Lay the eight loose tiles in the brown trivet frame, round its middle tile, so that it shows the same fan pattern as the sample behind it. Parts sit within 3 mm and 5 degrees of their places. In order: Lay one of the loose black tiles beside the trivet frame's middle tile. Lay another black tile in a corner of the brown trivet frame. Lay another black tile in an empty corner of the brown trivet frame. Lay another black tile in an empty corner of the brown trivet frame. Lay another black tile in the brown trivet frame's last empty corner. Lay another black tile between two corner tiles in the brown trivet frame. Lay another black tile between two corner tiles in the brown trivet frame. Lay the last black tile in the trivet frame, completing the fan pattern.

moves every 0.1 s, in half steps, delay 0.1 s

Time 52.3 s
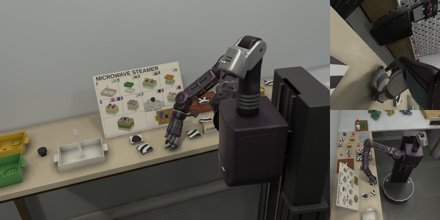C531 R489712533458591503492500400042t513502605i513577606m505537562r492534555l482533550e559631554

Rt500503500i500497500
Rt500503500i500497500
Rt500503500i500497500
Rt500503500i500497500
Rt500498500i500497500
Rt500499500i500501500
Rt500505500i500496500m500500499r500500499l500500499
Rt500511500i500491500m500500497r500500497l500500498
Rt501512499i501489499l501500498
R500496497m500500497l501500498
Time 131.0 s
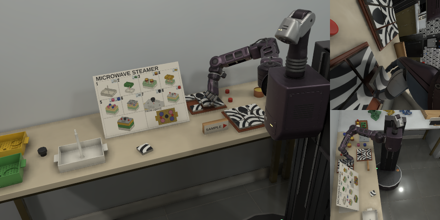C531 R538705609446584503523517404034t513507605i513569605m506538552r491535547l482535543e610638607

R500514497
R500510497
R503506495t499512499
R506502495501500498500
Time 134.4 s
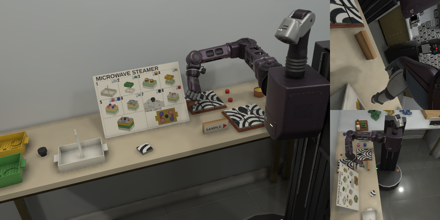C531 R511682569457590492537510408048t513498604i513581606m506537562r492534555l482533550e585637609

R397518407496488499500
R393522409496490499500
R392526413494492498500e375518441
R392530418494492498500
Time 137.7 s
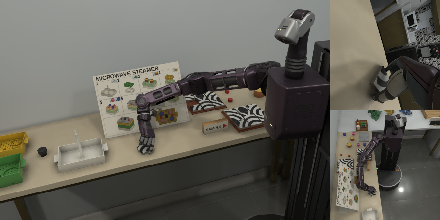C531 R459712529464590476554500416041t513503605i513577606m506537562r492534555l482533550e524656566

Rt500504500
Ri500498500
Rt500503500i500497500
Rt500498500
Rt500499500i500501500
Rt500505500i500497500m500500499
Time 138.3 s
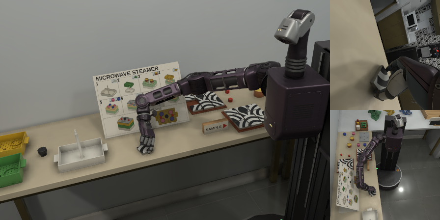C531 R459712529464590476554500416036t513507605i513573606m506537562r492534555l482533550e524656566

Rt500511500i500492500m500500497r500500498l500500498
Rt501513499i501489499l501500498
R501496498m500500497r500500498
R502478497t501512499i501488499m500500497r500500498l501501498
R506452499r500500498l500500498
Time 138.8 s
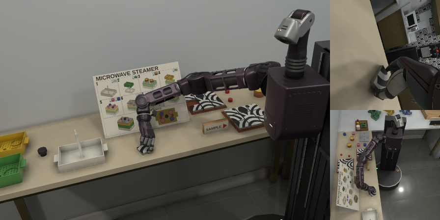C531 R459712529464590476554500416033t513509605i513572605m506537559r492534553l482533548e524656566

R515424503500506500500m500500497r500500498l500500498
R529406511502512501500r500500498l500500498e532452569
R551396522500520503500e554444593
R573394532500528503500m500500498r500500498l500500498
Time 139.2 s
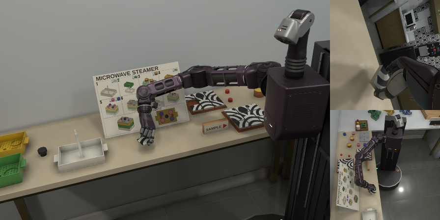C531 R461699530462590479551501414033t513509605i513572605m506537556r492534551l482534546e527650574

R589398541500536503500
R596406549502542504500t500512499m500500498r500500498l500501499
R600416556503548502500
R598424562503550502500
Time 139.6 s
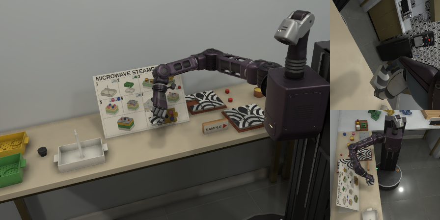C531 R477678539456589490529503404033t513509605i513572605m506537554r492534549l482534544e546640595

R597432571503554502500
R595438577504558501500m500501499r500501499l500501499
R587448584504560501500
R580456591506560502500
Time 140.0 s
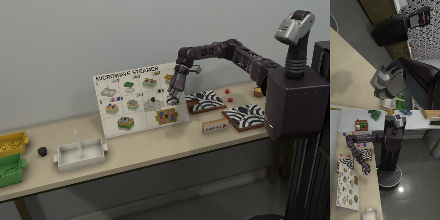C531 R497664553454588509492506400033t513509605i513572605m506537553r492534548l482535543e571636607

R569468596507562500500
R560478599508562499500r499501499
R549488604507562497500
R540500609507562497500
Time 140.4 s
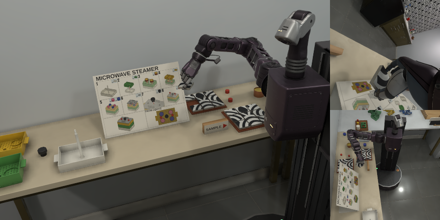C531 R512657573461587531452509413033t513509605i513572605m506538552r492535547l482536543e593637609

R529520614507562497500
R521538616508560499500
R510560613507556497500
R502580604507552497500
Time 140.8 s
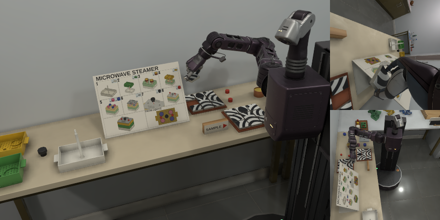C531 R519661597479586547420513441033t513509605i513572605m506538552r491536547l482536543e606638608

R496602588505544496500
R494616570505534496500
R495622548504522498500
R497616532503514500500
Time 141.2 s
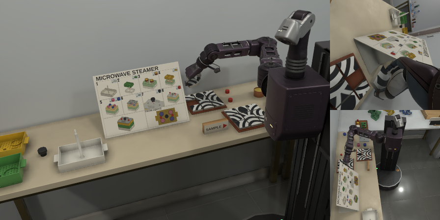C531 R519680615497585553406516469033t513509605i513572605m506538552r491536547l482536543e608637607

R498596516
R498576506501502498500
R498544499
hold
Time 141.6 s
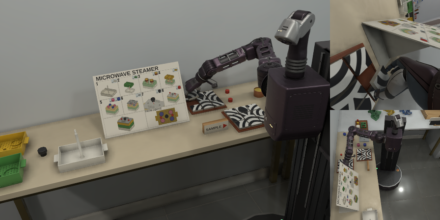C531 R519700620501584554405517475033t513509605i513572605m506538552r491536547l482536543e604637608

hold
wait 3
R498498499
R497498498
hold
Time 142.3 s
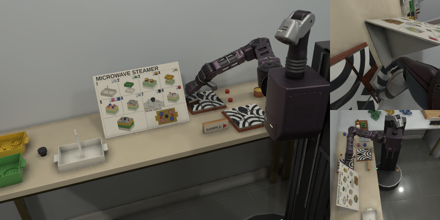C531 R519702620501584554405517475033t513509605i513572605m506538552r491536547l482536543e603638608

hold
hold
R501510498501502498500
R501520498
R501524498503502500500
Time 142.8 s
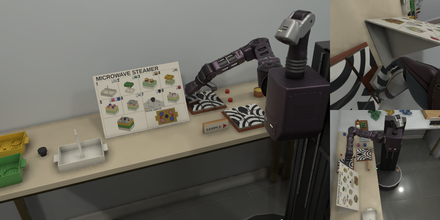C531 R519703620502584555404518476033t513509605i513572605m506538552r491536547l482536543e602638608

R501520498
R501514498
R500510497
R497506493
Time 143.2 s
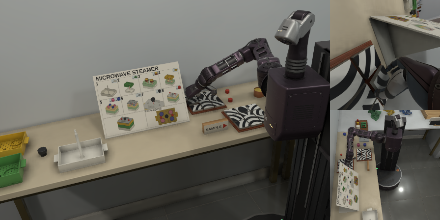C531 R519707620502583555404518477033t513509605i513572605m506538552r491536547l482536543e600638609

R496502492498500499500
R496502495488502496500
R497502500479504495500t501509499i500491500
Rt500503500i500497500
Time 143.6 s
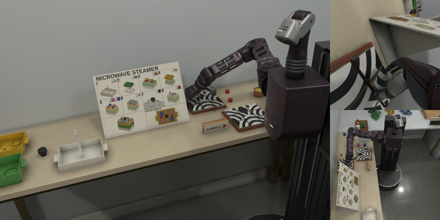C531 R519708619504586551404518477033t513509605i513572605m506538552r491536547l482536543e599638609

R499500502494502498500t500499500i500502500
Rt500498500i500504500
Rt500496500i500506500
Rt500490500i500509500m500499504r500500503l500499503
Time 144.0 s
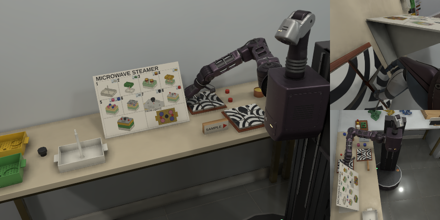C531 R519708620506588546404518477037t513506605i513574605m506538552r491536547l482536543e599638609

Rt500491500i500507500m500498506r500499503l501498504
Rt500494500i500503500m500499507r500498506l501497504
R500498497t500499500i500499500m500500505r500499503l500499504
R501492498m500500504
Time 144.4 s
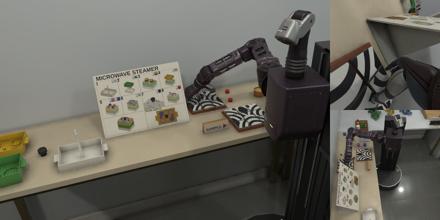C531 R519708620506588546404518477049t513497605i513582605m506536559r491534551l482533547e599638609

R503488500r500500502l500500502
hold
Rm500500501l501500501
R500498497r500500502
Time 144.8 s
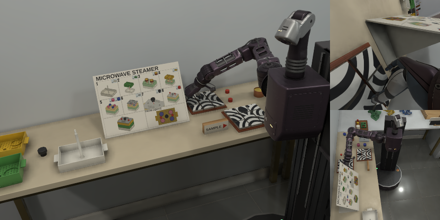C531 R519707620506588546404518477048t513498605i513581605m506536562r491534554l482533549e600638609

hold
Rl500500501
R500490497
R500474497
R507456490
R519444477
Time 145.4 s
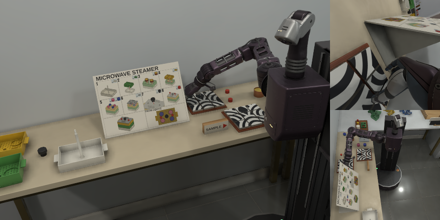C531 R519705620506588547404518477048t513498605i513581605m506536562r491534555l482533550e600637609

R533436457
R546432439
R547430438
R539432449
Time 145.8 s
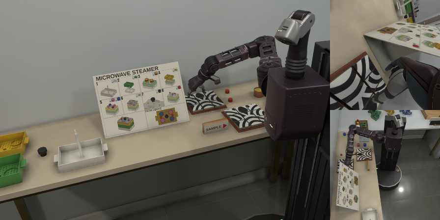C531 R525692612505588547404518477048t513498605i513581605m506536562r491534555l482533550e609635607

R520442475
R497458500
R485476514
R489490509e491534506
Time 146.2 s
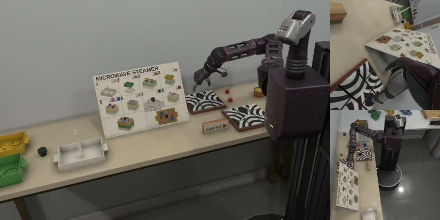C531 R530680607505588547404518477048t513498605i513581605m506536562r491534555l482533550e614633605

Re498536503
hold
hold
hold
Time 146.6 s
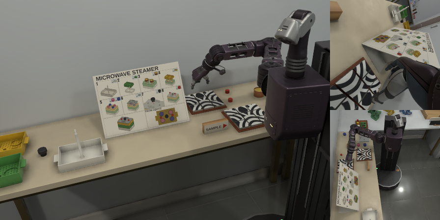C531 R529679608506588546404518477048t513498605i513581605m506536562r491534555l482533550e613638606

hold
hold
hold
hold
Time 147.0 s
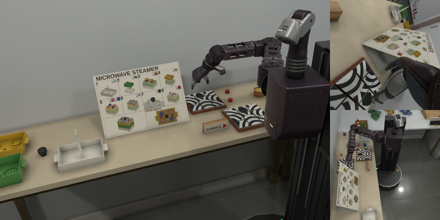C531 R529679608506588546404518477048t513498605i513581605m506536562r491534555l482533550e613638606

hold
hold
hold
hold
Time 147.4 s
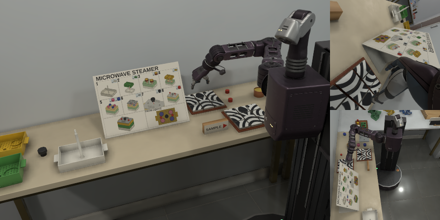C531 R529679608506588546404518477048t513498605i513581605m506536562r491534555l482533550e613638606

done
